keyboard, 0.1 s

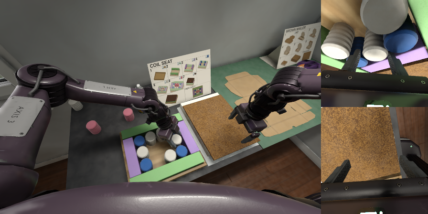R 348 515 256, 0 100 0, 13 0 -99, 110. L 78 602 242, 44 88 -20, 42 0 91, 62. Base. Head 0 54. Camera 689, 0 81 59, 100 0 0

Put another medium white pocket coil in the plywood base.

L> a5 r14 w2
